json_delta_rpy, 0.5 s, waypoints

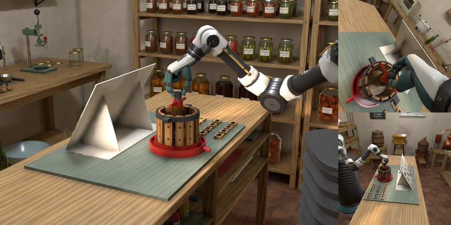R 531 -423 226, 0 0 -100, 99 11 0, 22, tips 15 28 124, 25 65 126, 6 64 125, -9 40 61, -21 39 55. Base. Camera 483 1191 639, 5 -96 -29, -100 -5 0

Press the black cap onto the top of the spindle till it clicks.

{"arm": {"rotation": {"roll": 0.1, "pitch": 0.3, "yaw": 0.0}, "grip": 0.40, "thumb": {"thumb_x": -0.1, "thumb_y": -8.4, "thumb_z": 0.0}, "index": {"index_x": -1.0, "index_y": 10.2, "index_z": -0.6}, "middle": {"middle_x": 0.0, "middle_y": 11.0, "middle_z": 0.0}, "ring": {"ring_x": 0.0, "ring_y": 0.0, "ring_z": 3.3}, "little": {"little_x": -0.3, "little_y": 0.0, "little_z": 3.0}}, "base": {"forward": -0.4, "left": -0.2, "turn_left": 0.0}}
